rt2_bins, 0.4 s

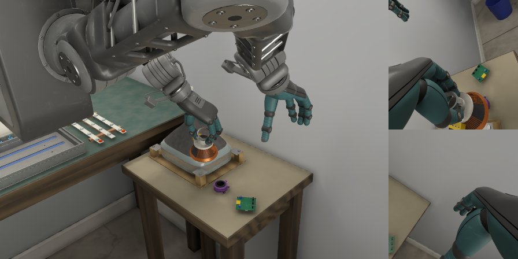R 398 -363 294, 0 0 -100, 100 0 0, 96, tips 15 -12 123, 21 106 124, 4 106 125, -13 107 122. L 364 -133 194, 21 20 -96, -44 89 9, 20, tips 15 -28 124, 23 -63 124, 5 -64 125, -10 -43 56. Base. Camera -241 -804 714, 57 67 -48, 74 -67 -6

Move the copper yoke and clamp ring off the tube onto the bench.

0 128 128 128 128 128 128 0 128 128 128 128 128 128 128 128 128 128 128 128 118 112 97 134 122 72 240 128 128 128 128 128 128 128 128 128 128 128 128 128 128 128
